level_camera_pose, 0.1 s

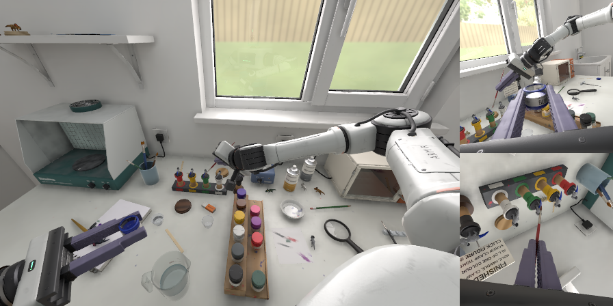R -43 399 538, -40 57 72, -76 -64 9, 5. L -197 330 213, 82 0 57, 57 0 -82, 36. Base. Head -35 34. Camera 582, 0 56 83, 100 0 0
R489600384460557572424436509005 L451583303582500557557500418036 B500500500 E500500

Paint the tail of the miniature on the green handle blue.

R489600384460557572424436509000 L451583303582500557557500418000
